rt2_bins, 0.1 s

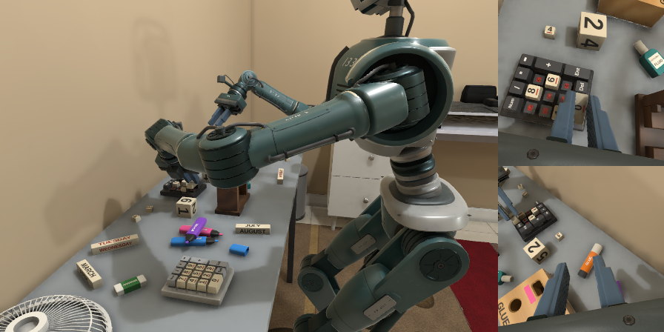R 535 -265 150, 43 63 -64, 82 -57 0, 29. L 521 22 57, -7 -63 -77, -100 10 1, 15. Base. Camera 183 864 426, 19 -92 -35, -98 -20 0

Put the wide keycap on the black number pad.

0 128 128 128 128 128 128 188 128 128 127 128 128 128 232 128 128 128
